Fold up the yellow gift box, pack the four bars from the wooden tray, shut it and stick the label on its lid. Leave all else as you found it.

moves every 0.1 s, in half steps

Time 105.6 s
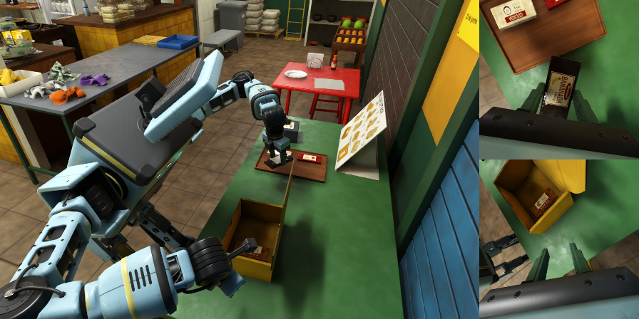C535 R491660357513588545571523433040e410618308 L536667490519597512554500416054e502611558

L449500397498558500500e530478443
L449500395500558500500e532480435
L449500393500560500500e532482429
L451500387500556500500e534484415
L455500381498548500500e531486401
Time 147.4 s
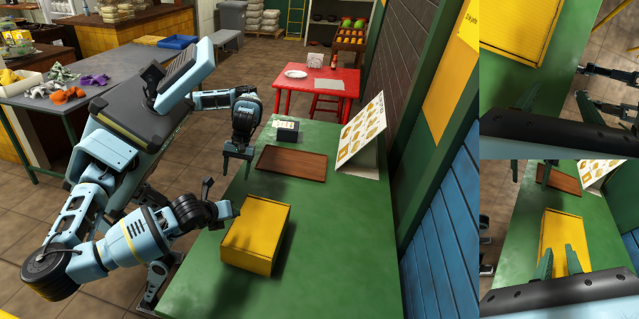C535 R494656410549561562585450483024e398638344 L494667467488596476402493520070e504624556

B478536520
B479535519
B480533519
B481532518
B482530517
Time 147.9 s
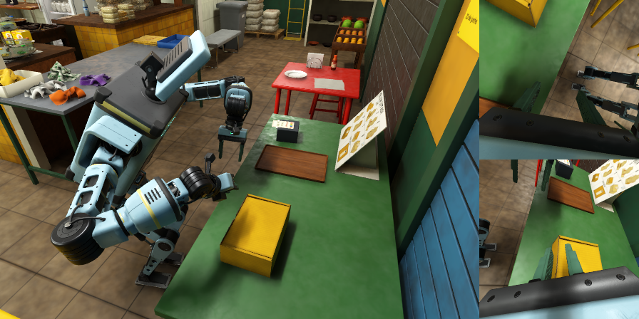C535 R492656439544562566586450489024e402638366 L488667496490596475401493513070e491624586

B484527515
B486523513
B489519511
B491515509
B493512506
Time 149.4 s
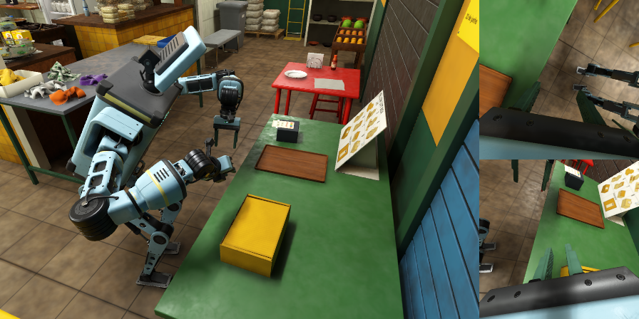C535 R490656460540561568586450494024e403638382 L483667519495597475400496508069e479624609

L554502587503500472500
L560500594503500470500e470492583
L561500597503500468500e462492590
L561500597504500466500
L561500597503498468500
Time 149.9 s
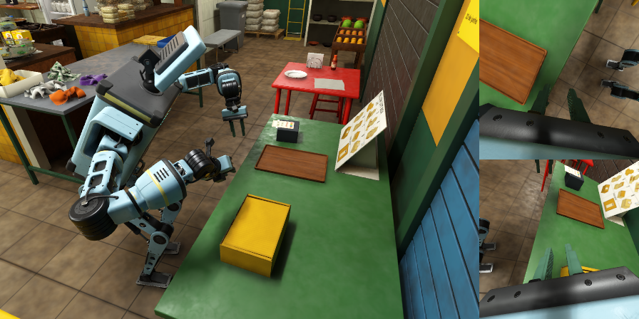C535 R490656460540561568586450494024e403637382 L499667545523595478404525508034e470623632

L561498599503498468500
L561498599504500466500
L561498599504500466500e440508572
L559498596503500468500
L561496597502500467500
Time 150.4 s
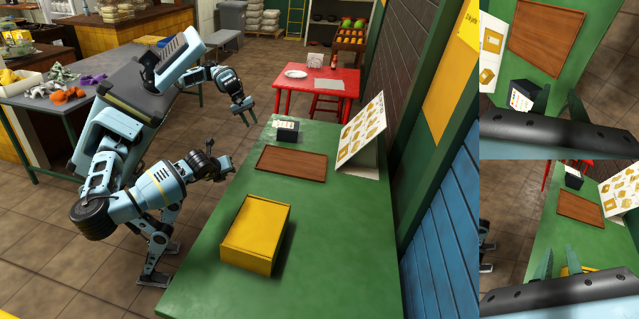C535 R489656460540561568586450494024e403638382 L515666572551584481416553509034e455626652

L561498599502500467500
L559498598504498466500
L559496598504498466500
L558494594503500468500
L549496579502500474500
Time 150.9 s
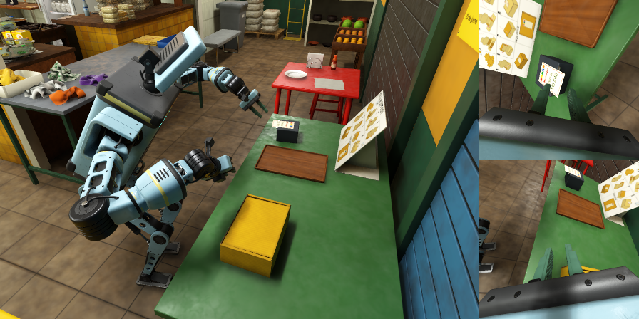C535 R490656460540561568586450494024e403638382 L532665599574565484436576511034e438632664

L535496560501498480500
L519498533501498488500e484496508
hold
hold
hold
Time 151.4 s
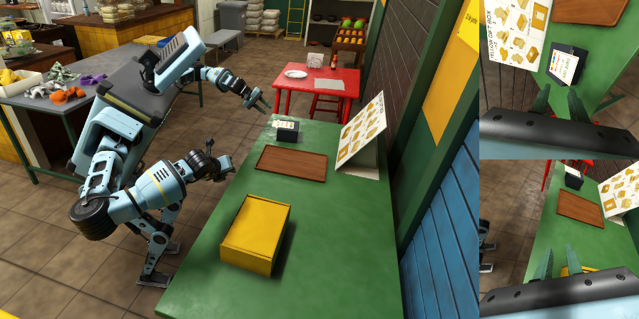C535 R490656460540561568586450494024e403638382 L536665607581557485444582511034e434632666

hold
hold
L500500498
hold
L500500498
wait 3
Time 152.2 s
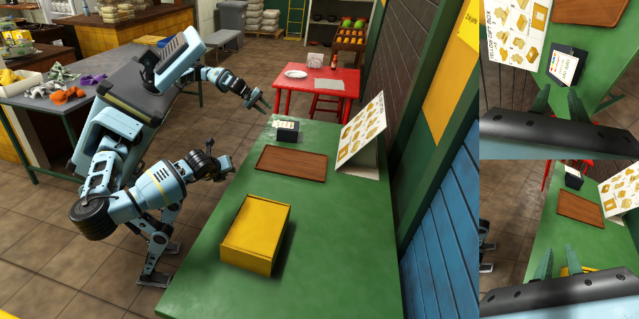C535 R490656460540561568586450494024e403638382 L536665607580557485444582511034e434632666

L502520492497500485500
L502540484492502471500
L503550478491504467500e492550500
L512546476492502465500e502564492
L521544474493502468500e510568486
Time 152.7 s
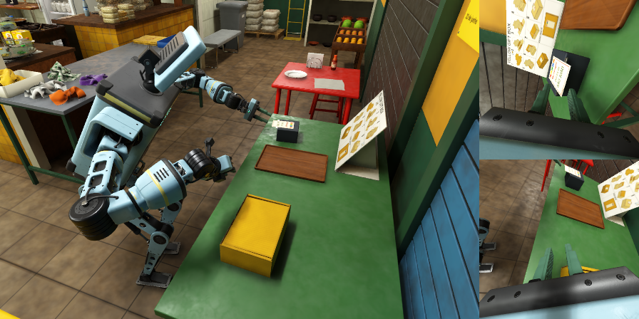C535 R489656460540562568586450494024e403638382 L539676602592533481467594506034e433642666

L530532478495502476500e517560479
L536518486497500487500
L526506494499500494500
hold
hold
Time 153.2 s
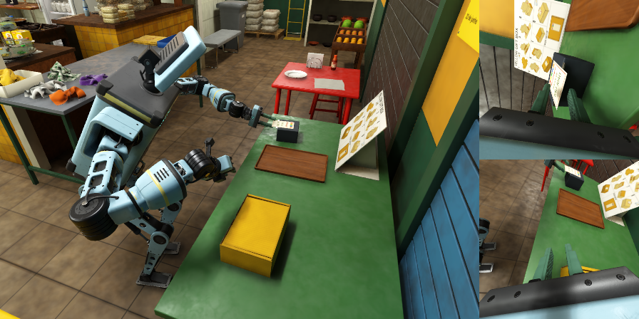C535 R490656460540561568586450494024e403638382 L544679599595524479476597505034e437651662

hold
L500500500500500500466
hold
hold
hold
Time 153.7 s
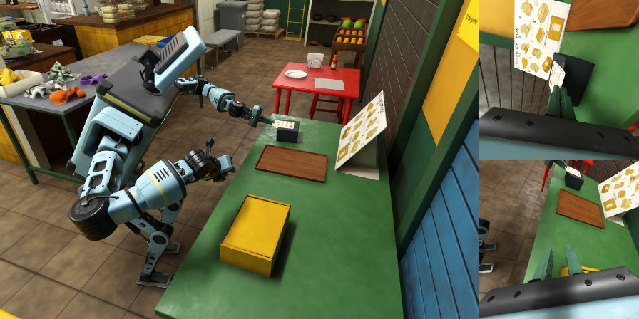C535 R490656460540561568586450494024e403638382 L544679599595524479477597505001e437651662

hold
hold
L498508501
L493494503
L489476504
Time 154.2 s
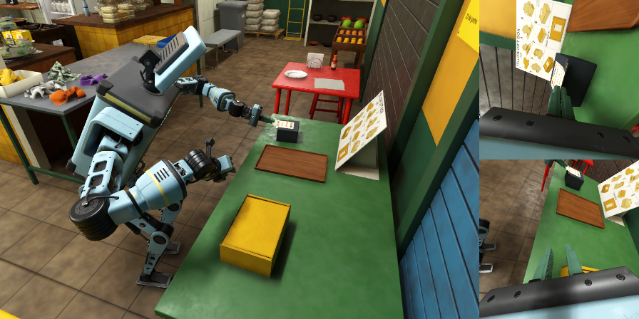C535 R490656460540562568587450494024e403638382 L544677599595524479477597505000e437651662

L483458504
L483452504
L487450503
L489452502
L494468501
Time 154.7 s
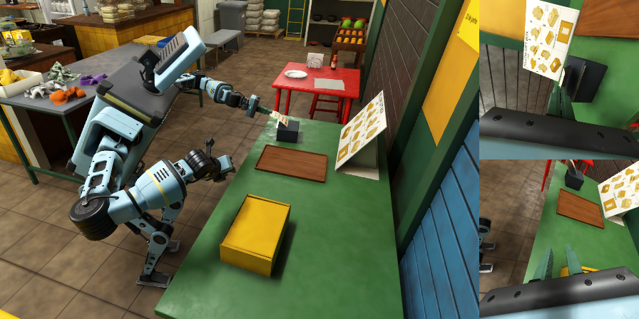C535 R490656460540561568586450494024e403638382 L540665600595524480476597505000e433644665

L498488500
hold
hold
B500499499
B499495497
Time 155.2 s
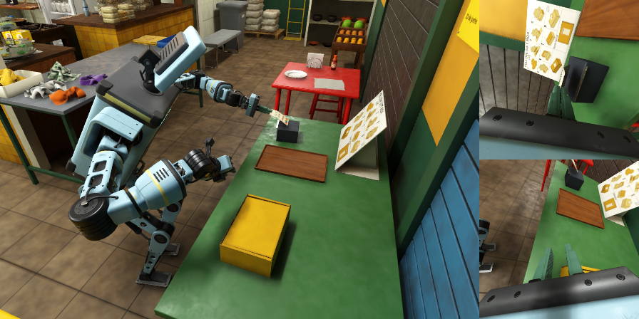C535 R489656460540562568586450494024e403638382 L540663600595524479476597505000e433644665

B498489493
B498483489
B497478486
B496474483
B495471481
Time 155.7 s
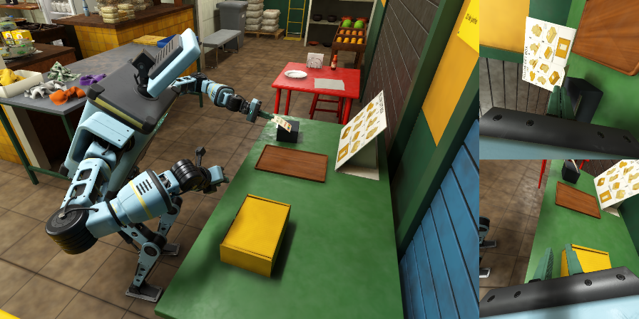C535 R483656443544562566586450489024e394638371 L541664580594524474476597506000e437644653

B495468479
B494466477
B494465476
B494465477
B495466479
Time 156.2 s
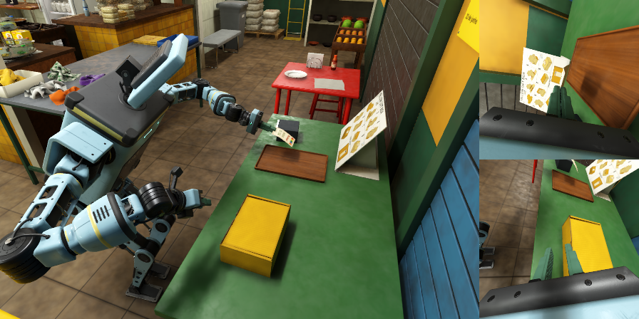C535 R470656415549561562585450482024e375638352 L540663547591524466477597508000e443644628

B495469480
B496472481
B496476484
B497481487
B498486490
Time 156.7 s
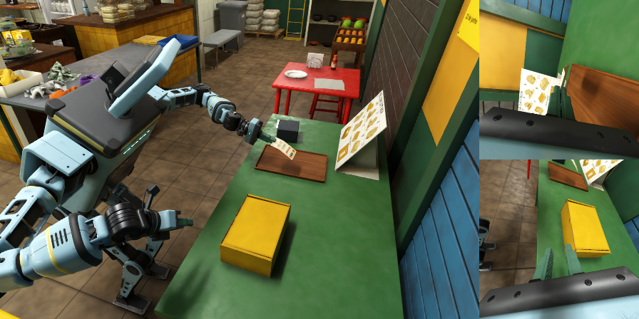C535 R460656396553561558583450477024e360638338 L537663523589524461478597510000e446644609

B499491494
hold
hold
hold
hold
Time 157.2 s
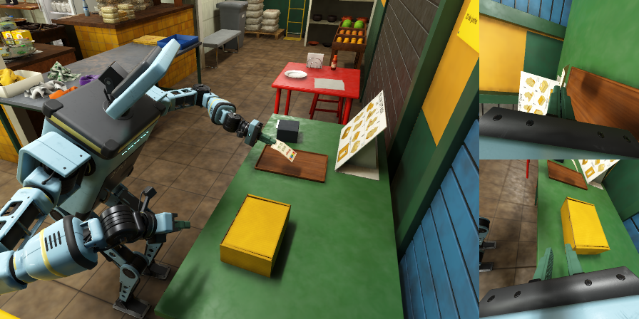C535 R459656394553562558583450476024e358638336 L537664521588524460478597510000e446644606

hold
hold
hold
R504500500498498500506 L498500494
R526504497484490498500 L491498466
R550506491470482497500 L482496434500498500500
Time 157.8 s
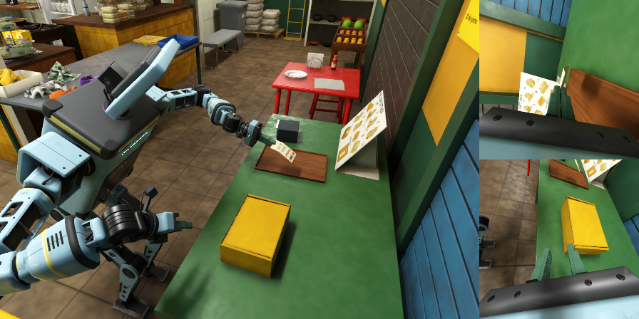C535 R461656394552564557583448482030e362639336 L536663517588524460478597510000e448645605

R564508489462478497500 L476494411500496500500
R568508488458476495500 L470492401500496500500
R566508487458474495500 L468490395500496500500e562526421
R566506487458476495500e589494524 L468490395500496500500e560522411
R568506488458476495500e585486526 L468492395500496500500e554524405
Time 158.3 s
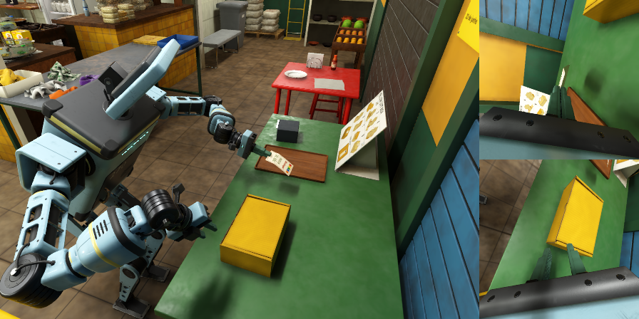C535 R479658391544580540581445521030e388643341 L529661491590524463477597509000e463652586

R568506488458476495500e579484530 L468494397e548522399
R568506488458476495500 L468494395502498500500e542520393
R568504486458476495500 L468492395500496498500e535516389
R568504488458474495500 L464496395e527512387
R568504492458474495500 L464498399500498500500
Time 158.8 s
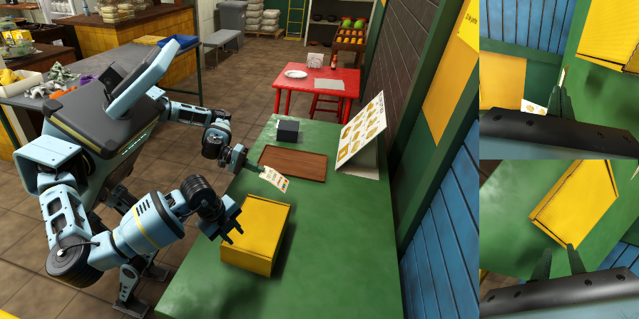C535 R498660388542589516568457560030e408638350 L520659462591524466478597508000e474657556

R570506502458474497500 L464500399
R570508516460474497500 L462502399
R567512538464472499500 L460504397e494502392
R561514555468472503500 L462506399e488498398
R554514567472474505500 L464512409e480502408
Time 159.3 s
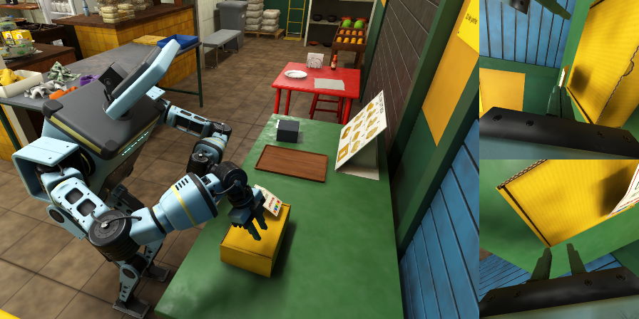C535 R516662396541591494548484586030e426633366 L510660433591524467477597508000e474659526

R548514571474476505500 L468522419e476508419
R537512561480482504500 L472530431e475510433
R527514547486486504500 L475536443
R513534522 L485538468
R504558508498498500500 L492540490
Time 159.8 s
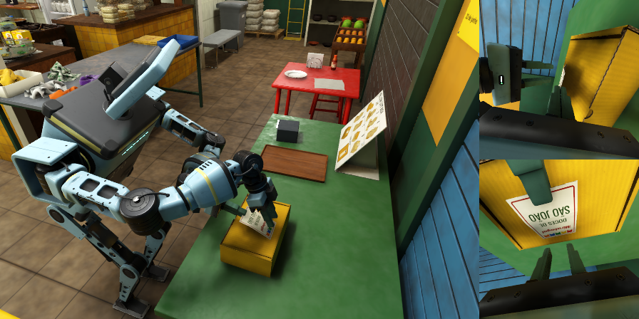C535 R525666410539591486534500594030e436632381 L504667417591524467477597508000e468662510

R500560500 L498526500
R500544500
R500522500
hold
R500512500
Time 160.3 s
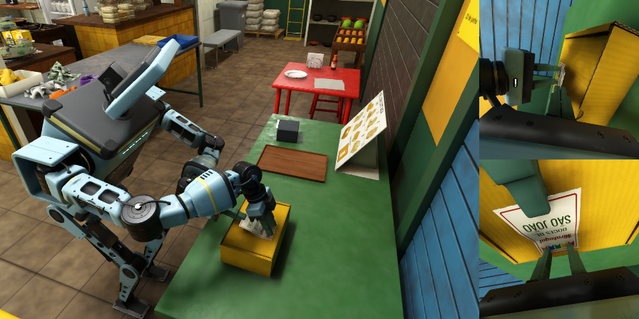C535 R525676410540590486534500594030e436637381 L503672416591524467477597508000e467664510

hold
L498500500500500500514
hold
hold
hold
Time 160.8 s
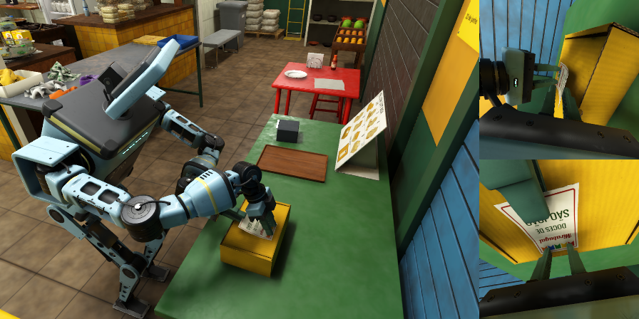C535 R525676410540590486534500594030e436637381 L503672416591524467477597508014e467664510

L498500502
L486498506
L472494515
L463486537502500502500
L467478561502500504500
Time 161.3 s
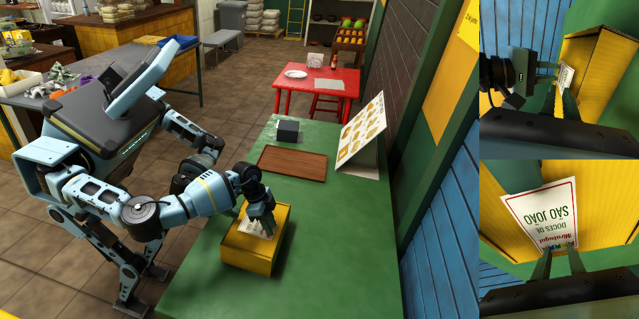C535 R525676410540590486534500594030e436637381 L497670421591525467477597509014e468665512

L480474586504500508500e525492565
L494470602504500510500e528488581
L502470608504500510500e524488589
R500510500 L508474610506498512500e518488592
R496498502 L518476610506498514500e512486598
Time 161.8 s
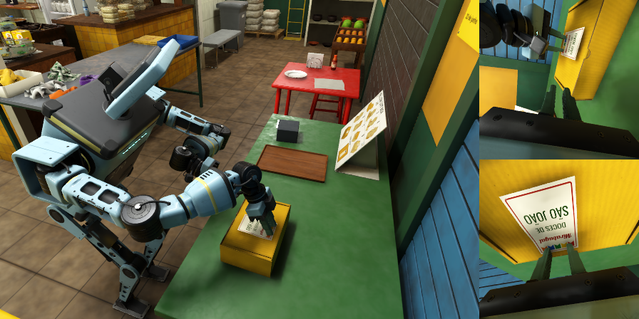C535 R525676410540590486534500594030e436637381 L494662447588534468468594512014e474663534

R490486504 L528482609506500516500e506484606
R474484509500500500500 L534486609506500516500e499480612
R462494513 L534486605506498514500e491478610
R472514509 L530488587506498512500
R492522504 L523492565504500510500
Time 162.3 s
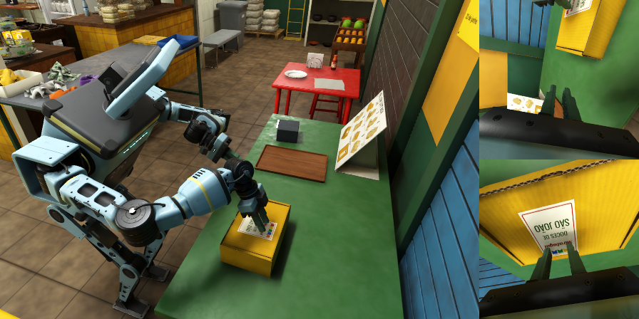C535 R519675412540590485534500594030e433637376 L502658476583547470456588517014e472657563

R500518500 L513498536502500506500
R500506500
R496496502
R488484506
R474484509
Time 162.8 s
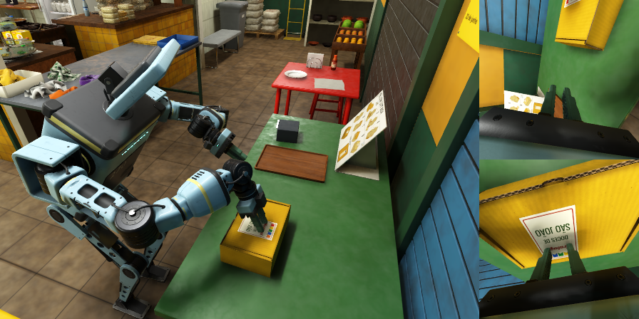C535 R517675413540591486534500594030e433637376 L503658480581550470453587517014e471656568

R464496513e486496480
R474514509
R492524504
R500518500
R498506500
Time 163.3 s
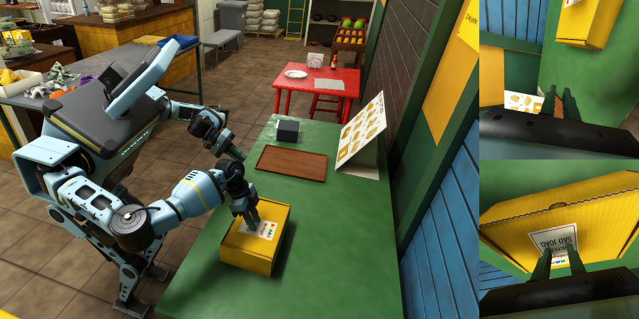C535 R512676415540590486534500594030e431638373 L503658480582550470453587517014e471656568

R494494502
R488482506
R474482509
R464498513
R474514511
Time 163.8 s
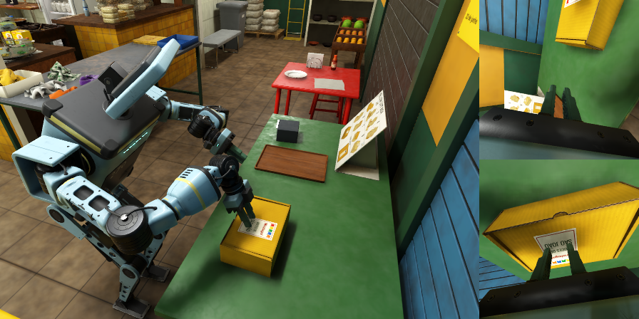C535 R507674417540591485534500594030e430637371 L503658480582550470453587517014e471656568

R492524504
R500520500
R500502498
R498474498
R494442490502504500500
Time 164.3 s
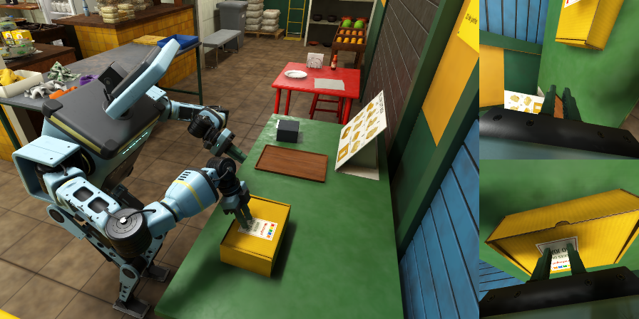C535 R505675417539591485534500594030e429638370 L503658480581550470453587517014e471656568

R479436466512512496500
R459454437522522496500
R450472417528528495500e432500426
R448480415530530495500
R446482413530530495500
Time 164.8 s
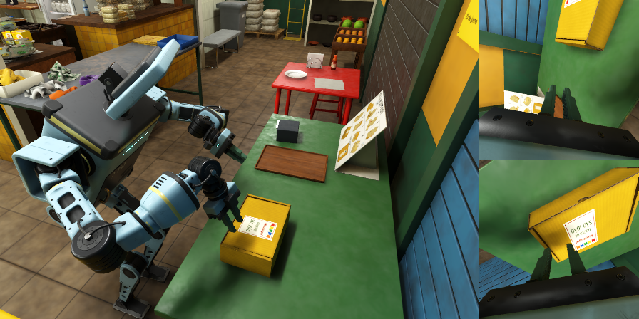C535 R495663400541591496552480583030e415636355 L503658480581550470453587517014e471657568

R446484415530530495500
R448486415530530495500
R450484417528530495500
R458486429524524495500
R467490447518518496500
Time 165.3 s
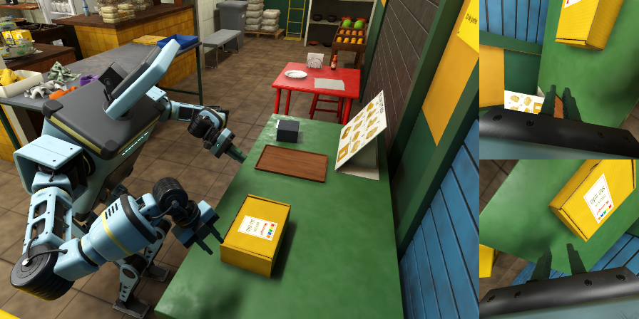C535 R482658377547588509570457557030e391638341 L503658480582550470453587517014e471657568

R483496472510510498500
hold
hold
hold
R500500500
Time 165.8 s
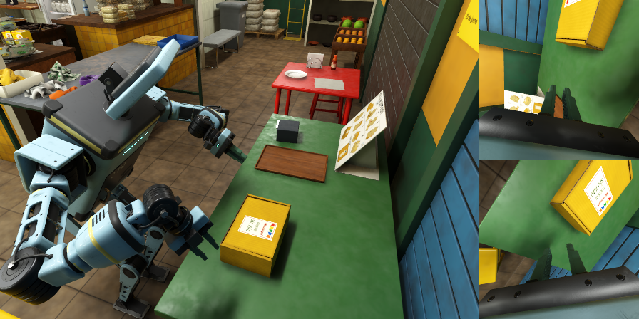C535 R480658373548587510572454552030e387639340 L503658480581550470453587517014e471657568

hold
hold
hold
hold
hold
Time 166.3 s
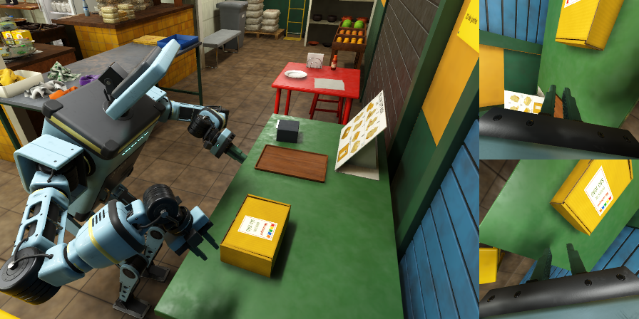C535 R480658373548587510572455552030e387638340 L503658480582550470453587517014e471657568

hold
hold
hold
hold
hold
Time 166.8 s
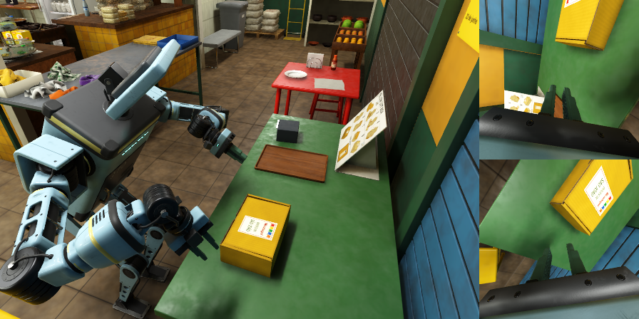C535 R480658373548587510572455552030e387638340 L503658480582550470453587517014e471657568

done
